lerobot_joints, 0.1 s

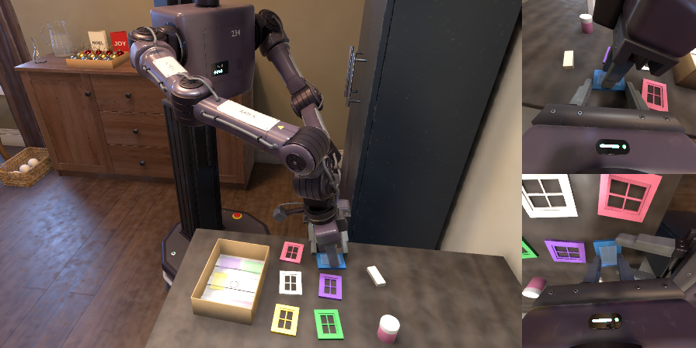R joints 80 16 -83 30 -70 0 56, 699 -179 22, 19 20 -96, -72 70 0, 29. L joints 44 0 -55 55 -16 -18 -143, 679 -162 15, 62 -62 -48, -71 -71 0, 61. Torso joints 661. Camera 1003 -705 609, -60 59 -53, 70 71 0
{"right_j1.pos": 79.8, "right_j2.pos": 15.5, "right_j3.pos": -82.7, "right_j4.pos": 30.0, "right_j5.pos": -70.0, "right_j6.pos": 0.0, "right_j7.pos": 56.4, "right_grip.pos": 27, "left_j1.pos": 44.5, "left_j2.pos": 0.4, "left_j3.pos": -55.3, "left_j4.pos": 55.3, "left_j5.pos": -16.1, "left_j6.pos": -17.7, "left_j7.pos": -143.0, "left_grip.pos": 56, "t1.pos": 660.9}

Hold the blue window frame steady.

{"right_j1.pos": 79.7, "right_j2.pos": 15.1, "right_j3.pos": -82.9, "right_j4.pos": 29.1, "right_j5.pos": -69.7, "right_j6.pos": 0.3, "right_j7.pos": 55.8, "right_grip.pos": 24, "left_j1.pos": 44.5, "left_j2.pos": 0.3, "left_j3.pos": -55.4, "left_j4.pos": 55.0, "left_j5.pos": -16.2, "left_j6.pos": -17.7, "left_j7.pos": -143.0, "left_grip.pos": 54, "t1.pos": 660.8}
